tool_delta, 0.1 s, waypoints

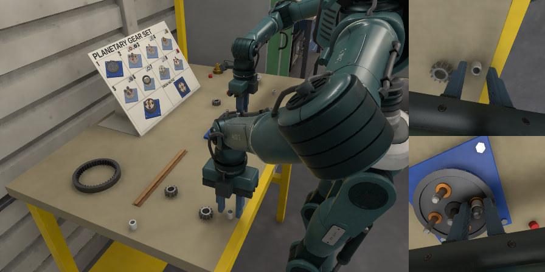R 103 507 906, -1 100 1, 55 0 83, 22. L 36 536 503, 0 100 0, 90 0 -43, 32. Base. Camera 563, -2 55 83, 100 4 0

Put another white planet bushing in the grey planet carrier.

R500500496500500500500 L499499508500499500475 B501500500
